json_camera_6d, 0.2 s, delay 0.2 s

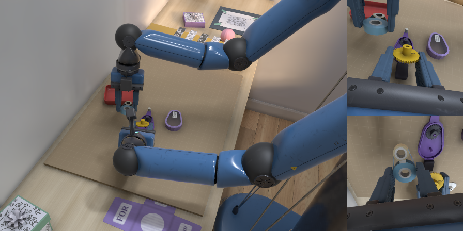R -145 -26 1044, -9 86 51, 100 7 6, 40. L -95 36 1025, 7 -32 94, 99 12 -3, 41. Base. Camera 1629, 7 -72 -69
{"right": {"position": [-0.145, -0.026, 1.044], "rotation": [-0.011, -0.512, 0.859, 0.996, 0.074, 0.057], "gripper": 0.040}, "left": {"position": [-0.095, 0.036, 1.025], "rotation": [0.108, -0.938, -0.328, 0.992, 0.125, -0.029], "gripper": 0.041}, "base": [0.000, 0.000, 0.000]}

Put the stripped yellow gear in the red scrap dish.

{"right": {"position": [-0.179, 0.003, 1.075], "rotation": [0.093, -0.665, 0.741, 0.992, 0.128, -0.010], "gripper": 0.036}, "left": {"position": [-0.095, 0.037, 1.024], "rotation": [0.108, -0.938, -0.328, 0.992, 0.125, -0.030], "gripper": 0.034}, "base": [0.000, 0.000, 0.000]}
